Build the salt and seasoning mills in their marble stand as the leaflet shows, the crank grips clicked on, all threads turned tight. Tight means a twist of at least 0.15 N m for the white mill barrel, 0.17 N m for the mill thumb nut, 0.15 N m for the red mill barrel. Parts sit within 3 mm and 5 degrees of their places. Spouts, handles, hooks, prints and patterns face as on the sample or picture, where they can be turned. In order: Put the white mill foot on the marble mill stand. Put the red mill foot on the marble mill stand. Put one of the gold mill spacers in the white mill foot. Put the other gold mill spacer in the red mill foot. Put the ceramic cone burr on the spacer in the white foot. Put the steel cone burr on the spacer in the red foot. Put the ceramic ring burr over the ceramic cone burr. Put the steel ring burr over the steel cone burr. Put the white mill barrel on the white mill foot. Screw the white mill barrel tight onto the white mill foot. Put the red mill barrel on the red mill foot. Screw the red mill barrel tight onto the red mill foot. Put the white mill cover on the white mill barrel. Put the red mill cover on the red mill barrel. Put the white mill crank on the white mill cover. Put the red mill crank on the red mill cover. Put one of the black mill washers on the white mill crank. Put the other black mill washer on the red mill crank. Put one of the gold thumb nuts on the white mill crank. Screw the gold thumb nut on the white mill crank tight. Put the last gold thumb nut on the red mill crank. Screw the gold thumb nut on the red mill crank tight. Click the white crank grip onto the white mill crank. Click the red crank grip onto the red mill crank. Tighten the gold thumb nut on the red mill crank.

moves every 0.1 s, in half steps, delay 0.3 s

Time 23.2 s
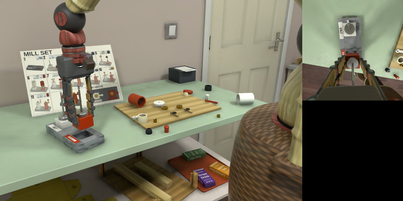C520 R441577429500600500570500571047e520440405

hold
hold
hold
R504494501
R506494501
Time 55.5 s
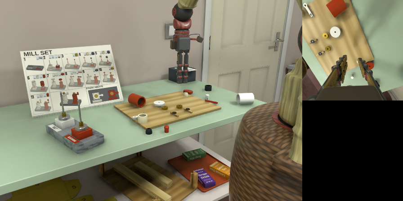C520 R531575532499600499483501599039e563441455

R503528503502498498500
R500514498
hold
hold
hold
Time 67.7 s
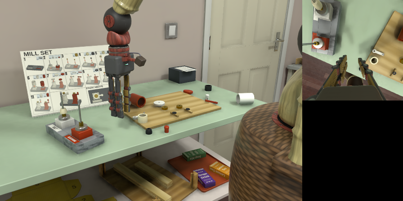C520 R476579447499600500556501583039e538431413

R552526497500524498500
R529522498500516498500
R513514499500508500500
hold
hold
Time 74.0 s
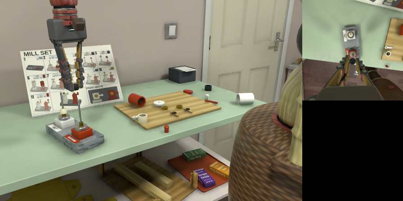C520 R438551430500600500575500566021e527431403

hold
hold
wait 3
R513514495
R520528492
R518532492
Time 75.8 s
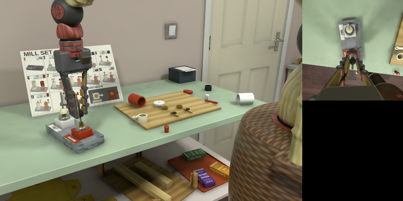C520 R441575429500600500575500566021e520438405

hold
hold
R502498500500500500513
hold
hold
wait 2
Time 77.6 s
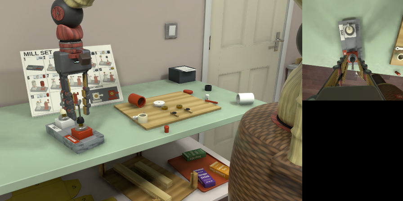C520 R441565429499600500575500566036e523435404

R541464530
R558492544
R574514553
R578524556
R580530557
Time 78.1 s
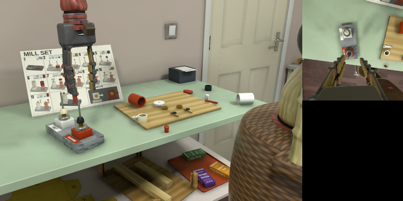C520 R449555436500600500575500566051e532428404

R576532556
R576534554
R578534556
R580536557
R578540556
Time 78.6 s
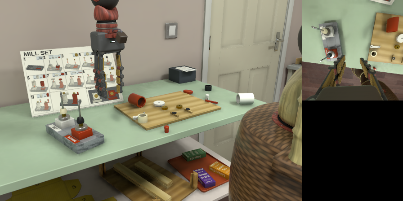C520 R466563449499600500575501566051e540427411

R569546550
R557554539
R537554525
R522548513
R509530504
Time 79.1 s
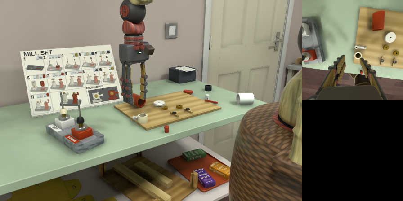C520 R484574463499600500575501566051e543429419

R506516501500500500500
hold
hold
hold
hold
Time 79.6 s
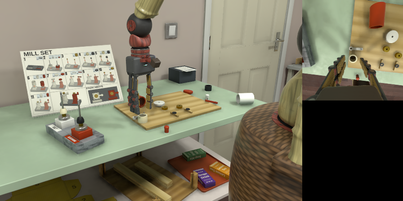C520 R487583465500600500575500566051e541433423

R502512500
R502526500
R504534501
R502526500
R504520499
R504512499
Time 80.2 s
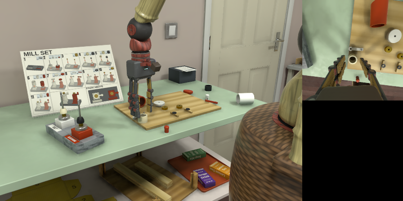C520 R487587465500600500575500566051e539436424

hold
hold
hold
R502498498500498500479
hold
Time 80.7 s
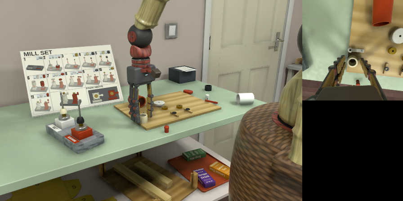C520 R487591465500600500575500566051e537437426

R502498498500500500500
hold
hold
hold
R502496500
hold
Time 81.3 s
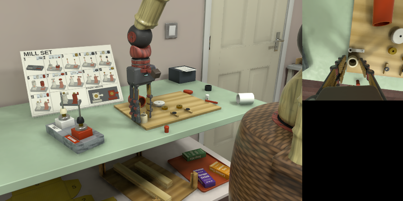C520 R487591465500600500575500566034e537438426

hold
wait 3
R502470498
R498442498
R488412497
R479400493
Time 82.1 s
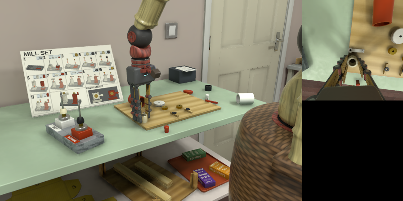C520 R487591465500600500575500566033e538437425

R461400491
R447412488
R436432484
R426446481
R420460480
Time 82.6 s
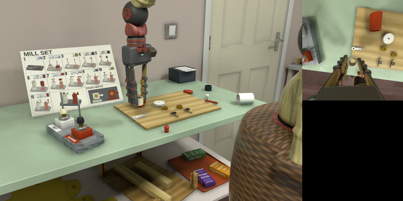C520 R479567463500600500575500566033e543428417

R417466479
R415472479
R415472479502502502500
R415472479
R415474479
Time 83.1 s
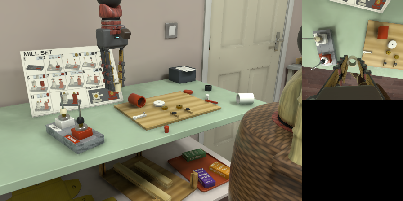C520 R460558458501600500575500566033e535430415

R411472478
R407472477
R413476478
R426484481
R448494486
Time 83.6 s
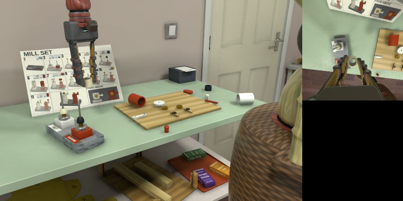C520 R437552453500600500575499566033e522437413

R467502491
R487506495
R497504497
hold
hold
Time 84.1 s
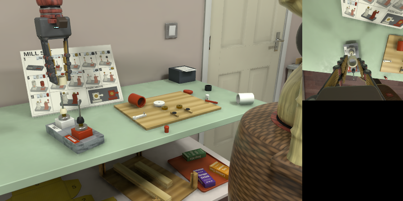C520 R421551449500600500576500566033e514443413

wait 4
R504496499
hold
hold
R504520499
R504546501
R504566501
R502564500
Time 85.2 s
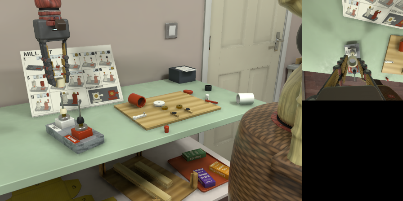C520 R421552449500600500575500566033e514444413

R502554498
R505544497
R504532499
R504530499
R502530500
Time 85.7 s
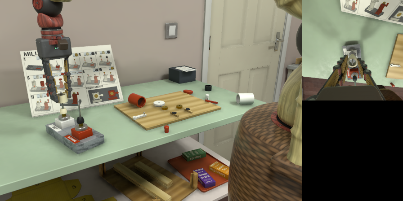C520 R421569449500600500576500566033e510450415

R502528500
R502522500
R504514499
R504506499
hold
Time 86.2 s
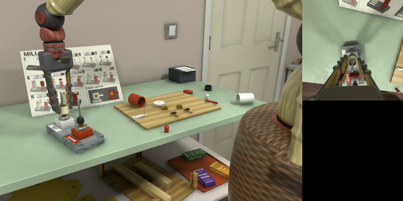C520 R421577449500600500575500566033e507454416

hold
R504498499500500500513
hold
hold
hold
hold
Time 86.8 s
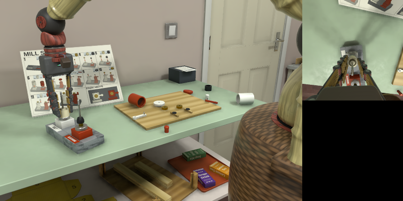C520 R421578449500600500576500566033e507455416

hold
hold
hold
R502470500500500500505
R502442500
R502408500
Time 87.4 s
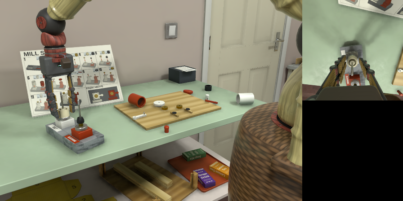C520 R421578449500600500576500566046e507455416

R506398499
R514404509
R530426521
R556458543
R579482561
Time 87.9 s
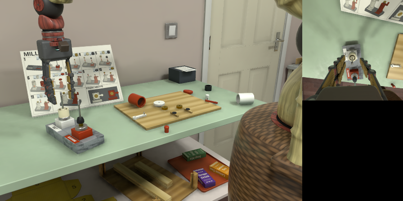C520 R422559450499600501575500566051e513446414

R593502570
R595508570
R591512570
R589514567
R588514567
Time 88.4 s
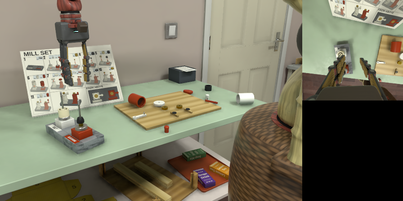C520 R440555464499600500575501566051e525438419

R588514567
R587514569
R588514567
R589514567
R589514567
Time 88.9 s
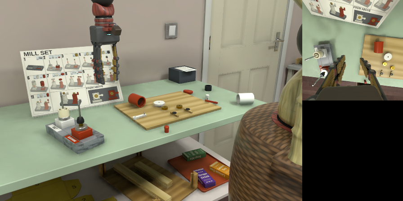C520 R460559480499600500575500566051e535435427

R587512569
R588514567
R588516567
R588516567
R588516567
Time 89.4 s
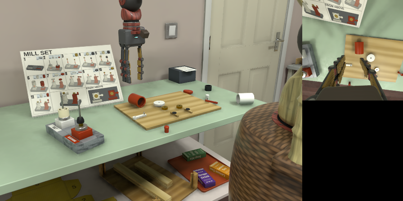C520 R484564500499600500575501566051e544435435

R588514567
R588514567
R588514567
R588514567
R588514567
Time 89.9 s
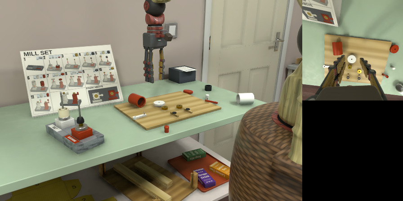C520 R503568515500600500575500566051e552437445

R588514567
R588516567
R587514569
R589516569
R591514570
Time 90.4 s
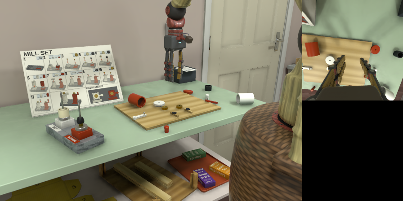C520 R528573535500600500575501566051e561442455

R591514570
R591514570
R588516567500498498500
R582516563
R572514555
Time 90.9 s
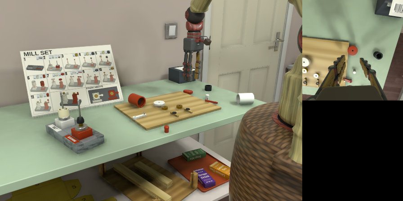C520 R548577551500600500575501566051e571451467

R552518540
R533520526
R516518510
R504510501
hold
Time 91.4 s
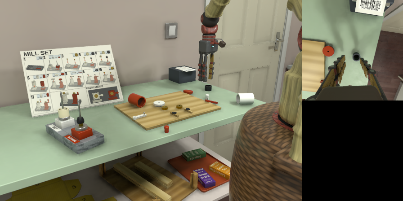C520 R566583566500600499575501566051e579461476

R499498496
hold
hold
hold
hold
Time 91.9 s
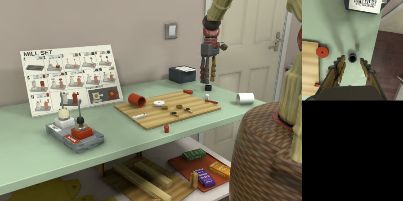C520 R568585567500600500575500566051e579462477

R497496495
R495496495
hold
Re496502509
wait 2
R500506498
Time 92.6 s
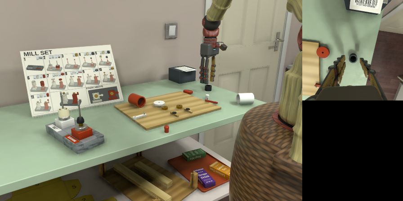C520 R567585567500600500575500566051e579461477

R500520498
R501530496
R500530498
R500522498
R500514498
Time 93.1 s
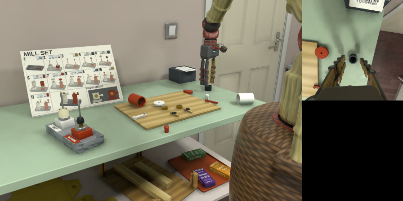C520 R567589567500600500575500566051e579464478

hold
R499500496
hold
hold
R500496498502500502479
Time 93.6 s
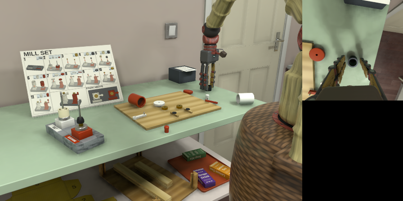C520 R567594567500600500575500566051e579466479

hold
hold
hold
hold
hold
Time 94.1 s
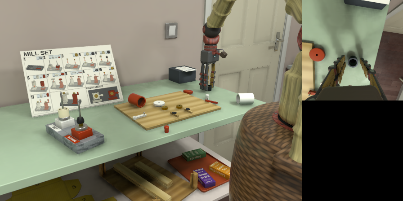C520 R567594567499600500575500566047e579466479

hold
hold
R499470496
R497442493
R490408488
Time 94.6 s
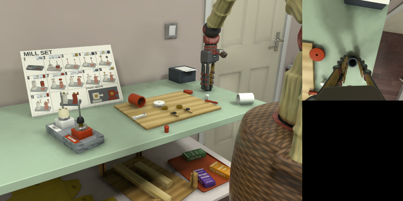C520 R567594567499600500575500566033e579466479

R483396476
R467394464
R454406449498502500500
R439432433
R429452423
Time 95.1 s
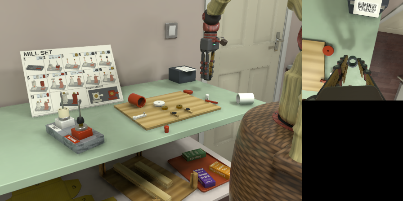C520 R563571562499600501575500566033e578452471

R425472415
R423480415
R425486415498500500500
R426486420
R428486418
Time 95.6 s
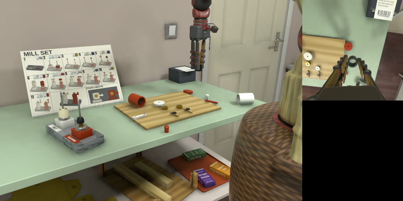C520 R547563544500600501576500566033e571439456

R428486418
R430486421
R430488419
R430486421
R428486420
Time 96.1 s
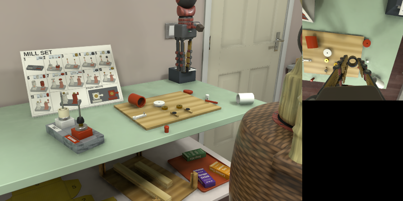C520 R528560524500600501576499565033e564431444

R430486421
R430486421
R431486423
R432488421
R431488423
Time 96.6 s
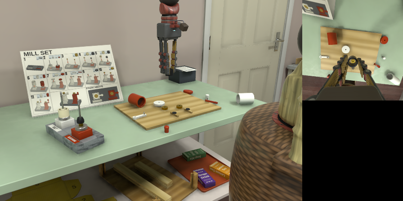C520 R508557502500600501576499565033e558427432

R431486423500502502500
R432486421
R432486421
R431486423
R431486425
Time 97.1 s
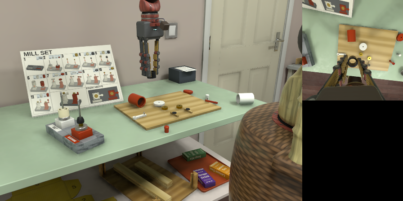C520 R490555482500600501576499565033e552424422

R431486423
R430486421
R428486418
R426484418
R425484415
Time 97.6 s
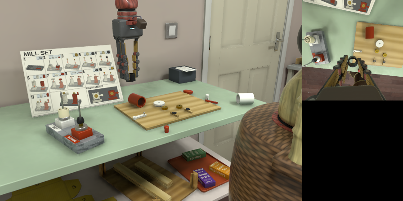C520 R473552464500600501576499565033e545424414

R425484415
R426486418
R429486423
R438492431
R448494441
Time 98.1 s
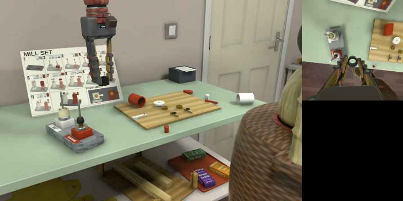C520 R453549443500600501576499565033e537426406

R464502457
R479508475
R494510488
R501506496
hold
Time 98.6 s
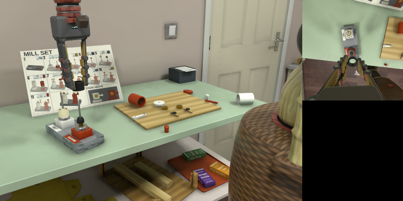C520 R440551429500600500576500565033e529429402

hold
hold
R502496500
hold
hold
R504496501
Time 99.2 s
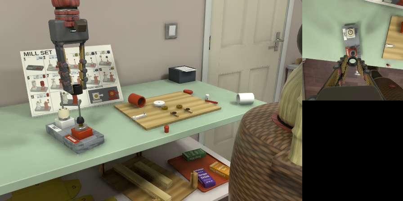C520 R440552429500600500576500565033e529429402

R508496502
hold
hold
hold
R504518499505500505500
R506542499510500508500
